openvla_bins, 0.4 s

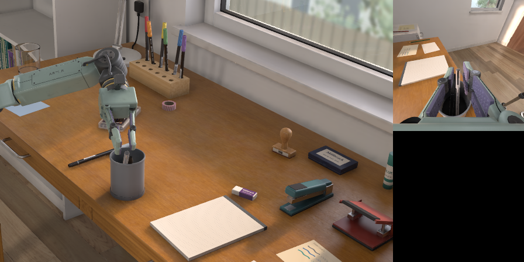R -160 25 1465, 21 76 -62, -96 6 -26, 20. Camera 838, 5 -89 -45

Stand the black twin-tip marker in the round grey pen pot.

125 125 128 130 130 130 56
